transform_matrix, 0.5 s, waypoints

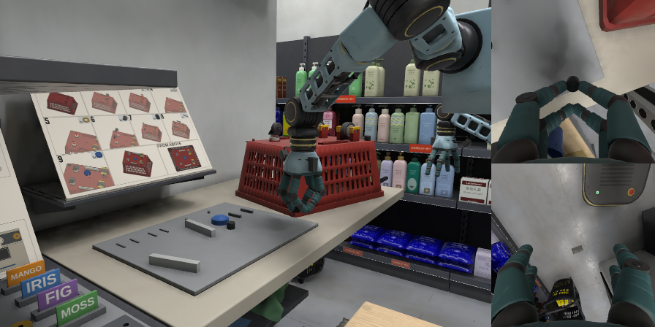R 333 -301 47, 0 0 -100, 0 100 0, 112, tips 19 -66 131, 19 66 131, -19 66 131, -19 -66 131. L 212 486 61, 0 0 -100, -10 -99 0, 12, tips 19 14 130, 19 -15 131, -19 -4 127, -19 6 127. Base. Camera -417 1023 303, 84 -51 -17, -52 -85 0
right matrix: -1.000 0.000 -0.002 0.333 0.000 1.000 -0.001 -0.301 0.002 -0.001 -1.000 0.047; gripper: 0.112; thumb: 0.019 -0.066 0.131; index: 0.019 0.066 0.131; middle: -0.019 0.066 0.131; ring: -0.019 -0.066 0.131
left matrix: 0.995 -0.102 0.001 0.212 -0.102 -0.995 0.001 0.486 0.001 -0.001 -1.000 0.061; gripper: 0.012; thumb: 0.019 0.014 0.130; index: 0.019 -0.015 0.131; middle: -0.019 -0.004 0.127; ring: -0.019 0.006 0.127
base: 0.000 0.000 0.000

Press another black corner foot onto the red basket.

right matrix: -1.000 0.000 -0.001 0.333 0.000 1.000 -0.001 -0.301 0.001 -0.001 -1.000 0.047
left matrix: 0.939 0.344 -0.006 0.297 0.345 -0.939 0.012 0.403 -0.002 -0.014 -1.000 0.234; gripper: 0.000; thumb: 0.019 -0.006 0.121; index: 0.019 0.016 0.114; middle: -0.019 0.014 0.115; ring: -0.019 -0.012 0.116
